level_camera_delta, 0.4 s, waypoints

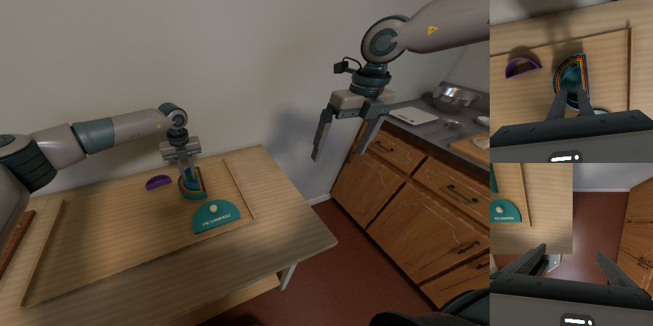R 257 309 397, 0 100 0, 97 0 23, 128. L -221 518 509, 0 100 -1, 94 0 35, 23. Base. Camera 591, 0 66 75, 100 0 0

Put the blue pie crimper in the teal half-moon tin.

R499500500500500500500 L501500500501499500505 B500500500
